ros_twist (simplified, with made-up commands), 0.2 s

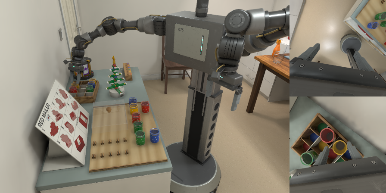R 508 -706 100, 36 9 -93, 24 -97 0, 58. L 409 351 358, 0 0 -100, -19 -98 0, 110. Base. Camera 1099 646 801, -59 -62 -52, -72 70 -1

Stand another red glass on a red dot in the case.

right_twist: {linear: {x: 0.013, y: 0.167, z: 0.094}, angular: {x: -0.02, y: 0.10, z: 0.23}}
right_gripper: {position: 0.068}
left_twist: {linear: {x: 0.000, y: 0.000, z: 0.000}, angular: {x: 0.00, y: 0.00, z: 0.00}}
left_gripper: {position: 0.110}
cmd_vel: {linear: {x: 0.000, y: 0.000}, angular: {z: 0.00}}
